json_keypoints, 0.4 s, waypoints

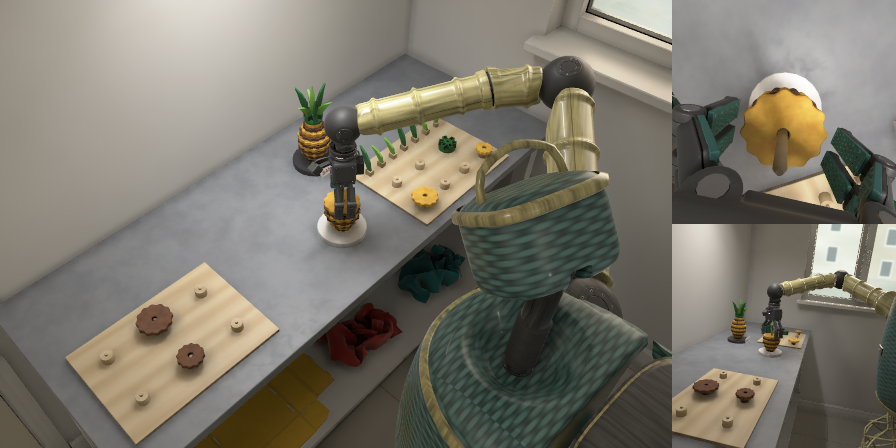R 698 -251 884, -2 3 -100, 80 -59 -3, 103. Base. Camera -132 499 1997, 51 -45 -73, -66 -75 -1
{"arm": {"points": [700.7, -254.0, 1003.9, 648.6, -214.4, 886.0, 747.4, -287.4, 881.9]}, "base": [0.0, 0.0, 0.000]}

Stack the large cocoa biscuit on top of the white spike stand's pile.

{"arm": {"points": [701.8, -243.4, 1033.6, 649.8, -203.7, 915.7, 748.7, -276.7, 911.7]}}
